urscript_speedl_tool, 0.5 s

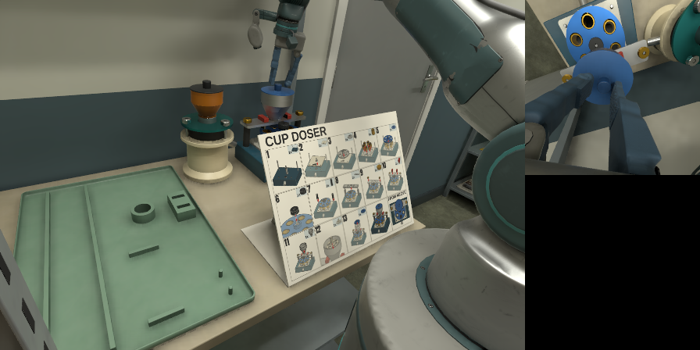R 56 214 958, -11 99 9, -99 -12 4, 31. Base. Camera 483, 4 50 86, 100 -8 0

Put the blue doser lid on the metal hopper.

speedl(in_tool([0.163, -0.056, -0.117, 0.00, 0.00, 0.00]), a=5)
rq_move(113)
set_base([0.000, 0.000, 0.000])
